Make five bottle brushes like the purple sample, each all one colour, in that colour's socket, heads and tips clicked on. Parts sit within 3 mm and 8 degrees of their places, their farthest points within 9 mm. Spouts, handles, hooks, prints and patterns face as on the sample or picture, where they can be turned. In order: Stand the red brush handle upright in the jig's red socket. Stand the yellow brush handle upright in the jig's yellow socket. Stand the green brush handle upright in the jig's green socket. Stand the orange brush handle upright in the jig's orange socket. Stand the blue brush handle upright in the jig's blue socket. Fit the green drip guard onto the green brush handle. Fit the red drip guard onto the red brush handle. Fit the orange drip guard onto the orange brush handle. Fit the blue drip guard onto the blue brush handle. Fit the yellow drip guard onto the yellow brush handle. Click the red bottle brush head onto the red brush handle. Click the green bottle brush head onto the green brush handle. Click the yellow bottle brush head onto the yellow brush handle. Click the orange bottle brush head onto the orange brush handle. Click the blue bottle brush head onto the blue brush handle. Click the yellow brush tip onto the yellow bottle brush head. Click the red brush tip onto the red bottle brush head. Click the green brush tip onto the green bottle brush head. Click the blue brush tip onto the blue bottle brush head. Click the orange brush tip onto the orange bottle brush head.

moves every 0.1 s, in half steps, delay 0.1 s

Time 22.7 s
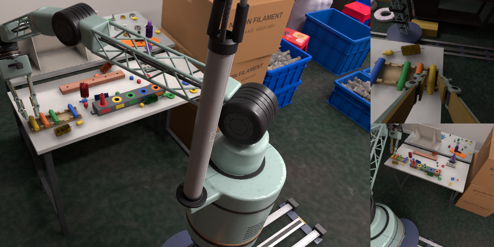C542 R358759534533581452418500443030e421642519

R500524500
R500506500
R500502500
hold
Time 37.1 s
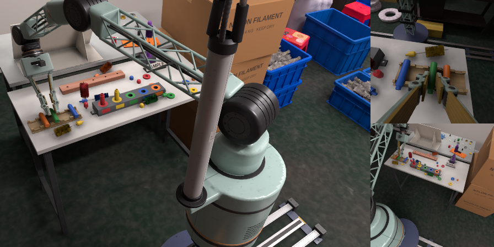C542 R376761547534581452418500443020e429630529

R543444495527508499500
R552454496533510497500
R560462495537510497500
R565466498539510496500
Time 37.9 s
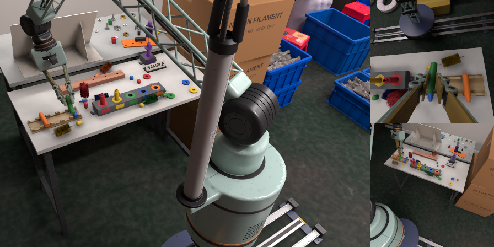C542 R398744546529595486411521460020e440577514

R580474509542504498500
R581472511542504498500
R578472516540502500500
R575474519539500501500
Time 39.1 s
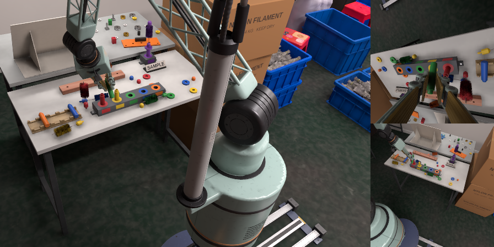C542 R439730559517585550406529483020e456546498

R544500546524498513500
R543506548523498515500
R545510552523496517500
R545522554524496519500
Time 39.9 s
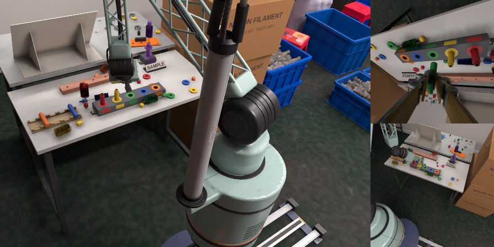C542 R457735579495568573402509484020e458560520

R511550519516498515500
R507538508509500507500
R503524503
R503512501
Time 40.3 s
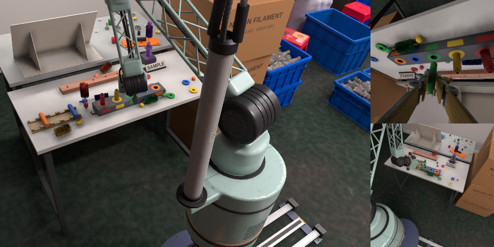C542 R460745583486559580401500483020e453580533

R501504502500500500500
R501502502
hold
hold
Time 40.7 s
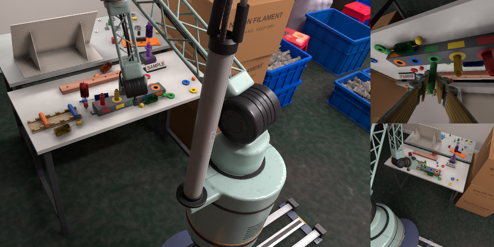C542 R460747584486559580401500483020e452582534

R500508500
R499522498501500497500
R499532498
R500536500
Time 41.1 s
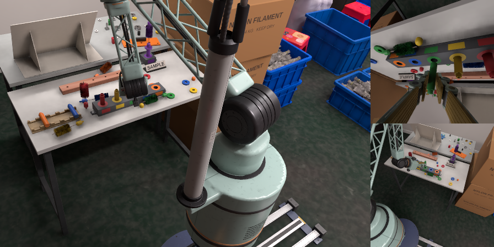C542 R461748583487559580401500483020e452584534

R501534502
R500536500
R500530500
R500520500
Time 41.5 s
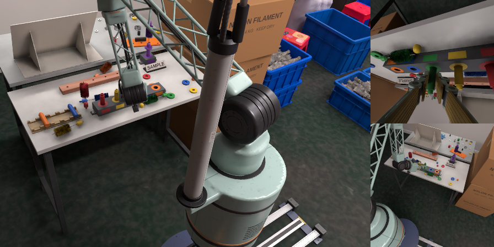C542 R461756583487558580401501483020e448592536

R500510500
hold
hold
R500500500500500500510
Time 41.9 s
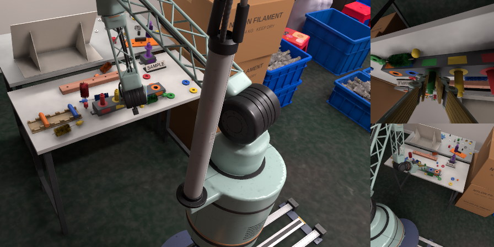C542 R461759583487558580401501483020e447596537

hold
hold
hold
hold
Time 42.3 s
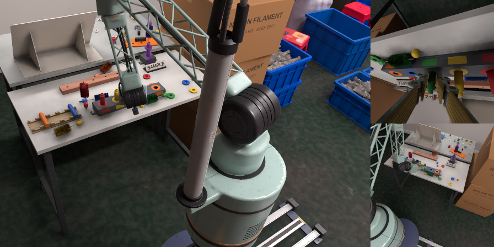C542 R461759583487558580401501483029e447596537

hold
R502484489
R504468475497500499500
R505446460493500492500
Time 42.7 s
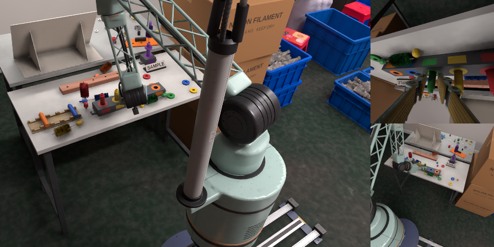C542 R461757582487558580401501483030e447595537

R502436452488502485500
R483436449482504479500
R466444448478506476500
R449458453474506475500
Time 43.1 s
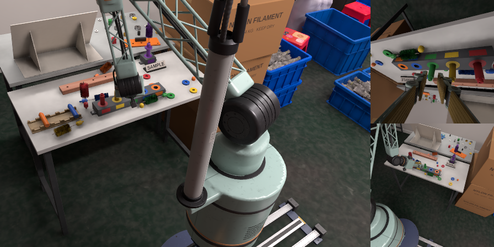C542 R460745573494566575402510483030e448576524

R439470454474506475500
R434480460473506480500
R432490465475504484500
R437494472476504486500
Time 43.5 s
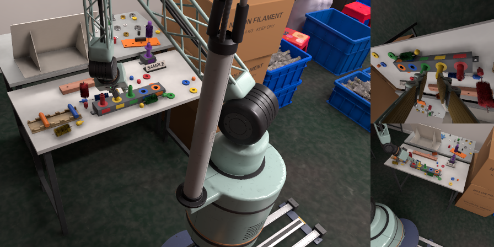C542 R448739564508577563404522485030e450557506

R439498478476502487500
R442500481478502491500
R447500483480502492500
R445504484478502493500
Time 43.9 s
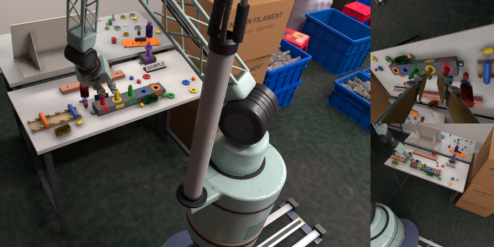C542 R436738559517584551406529483030e450553500

R444506482478500493500
R445506484476500494500
R443508483475500494500
R441508485473500495500
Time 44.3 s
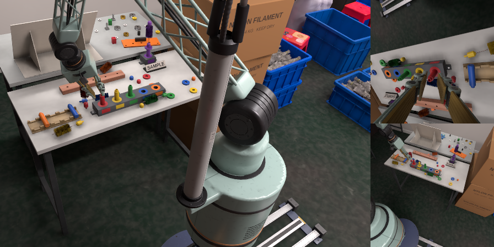C542 R426739556522589540407532480030e448555499

R436510483470500494500
R429514481466500495500
R424516479463498497500
R422516479461496497500
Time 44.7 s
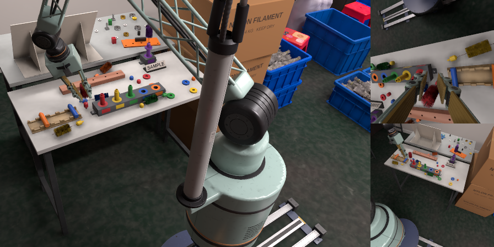C542 R412741552527594521409532474030e444562503

R420516480459494498500
R420518480458494501500
R425520481456494501500
R427520482456492503500
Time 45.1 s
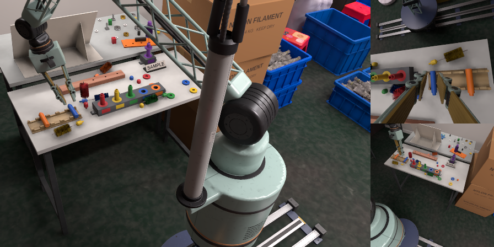C542 R394744547530595493411525461030e439576510

R427522482458492502500
R429522481458490502500
R434524484460490502500
R444524486462492501500
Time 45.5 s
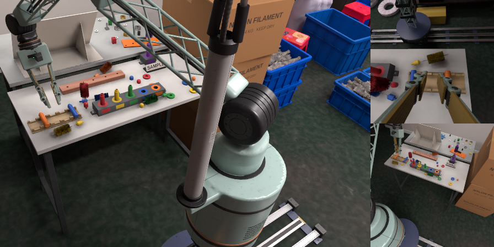C542 R380747544531591471414514451031e432597518

R453522487468494501500
R462522490477494502500
R474520493485496501500
R486516497492500501500
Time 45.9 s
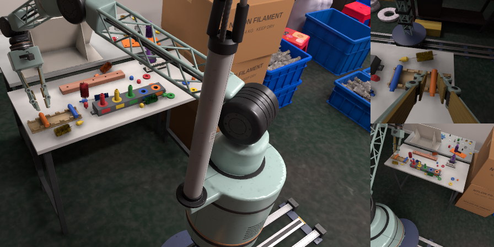C542 R368751541533582454418501443030e427622523

R494514500
hold
hold
hold
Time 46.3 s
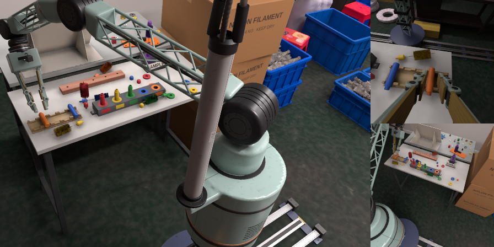C542 R366753540533581452418500443030e426630524

hold
hold
R501518502
R501538502499498498500
R502552499
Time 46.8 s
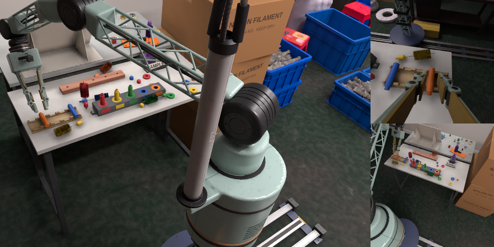C542 R366754540533581452417500444030e426630524

R502548499
R500532500
R500520500
R500508500
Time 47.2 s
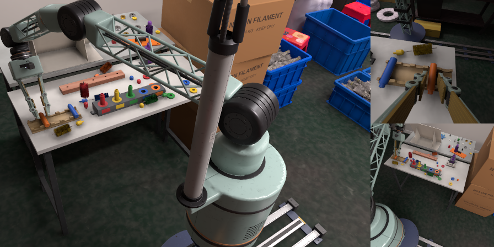C542 R367763540534581452418500443030e425639524

hold
hold
hold
R500498500500500500485
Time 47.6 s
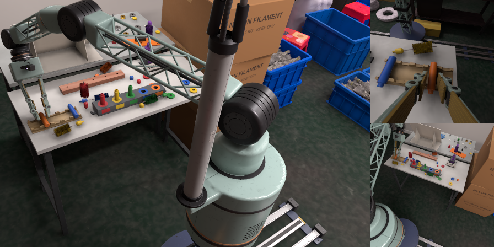C542 R367764540534581452418500443031e425640524

hold
R500500500
hold
hold
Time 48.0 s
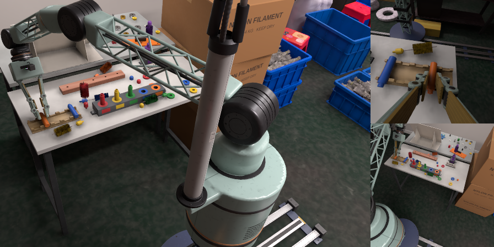C542 R367764540534581452418500443021e425640524

R500500500500500500493
R500500500500500500504
hold
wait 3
R500482500
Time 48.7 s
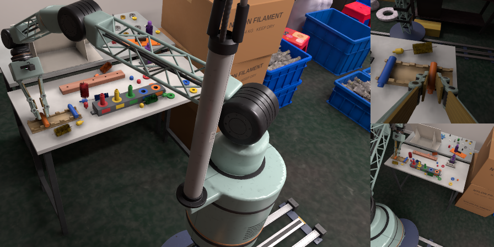C542 R367764541534581452418500443020e425640524

R502464499
R520442501506502500500
R541438502512504498500
R560442506520506497500
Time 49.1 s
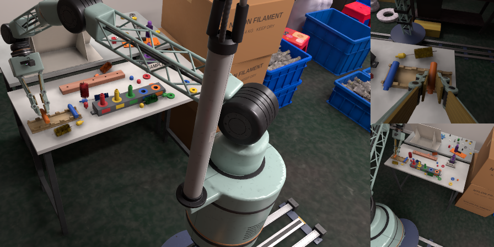C542 R369757540533582453417501444020e426632524

R567456508526506497500
R574464509532508495500
R583466510536508493500
R591468511540506492500
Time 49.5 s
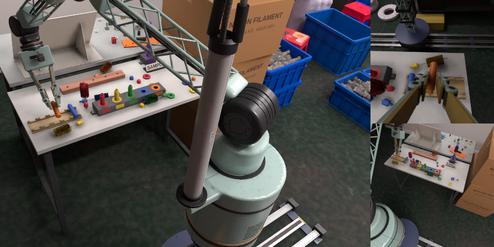C542 R383748542532589466414512451020e432602521

R594470513540506492500
R595472514542506493500
R596474518540504494500
R599474521541504496500
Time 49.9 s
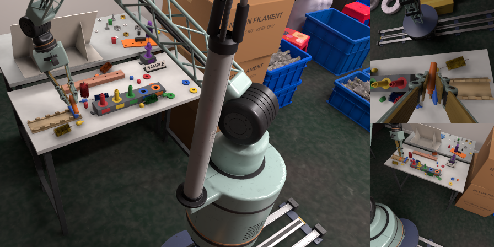C542 R403743545533594489412526461020e440577513

R601474525541504496500
R602474529542502498500
R602474535540502498500
R598476541539502501500
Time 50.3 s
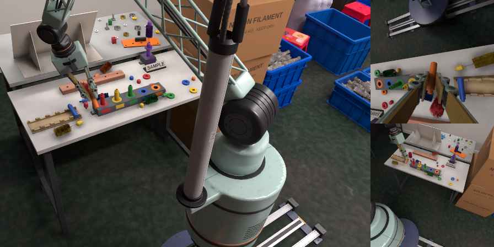C542 R423737550532594515411535472020e448559506

R589480544535502502500
R580484545533502503500
R573488548531502504500
R567490550530500506500
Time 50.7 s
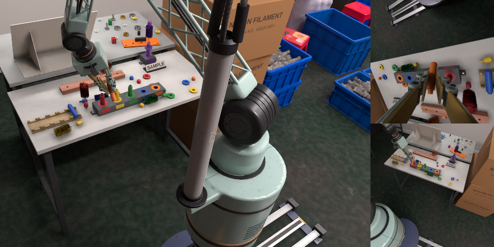C542 R441733559528589535409536482020e455550504

R563494551526500507500
R562496552524500508500
R559500555525502510500
R556502554526502512500
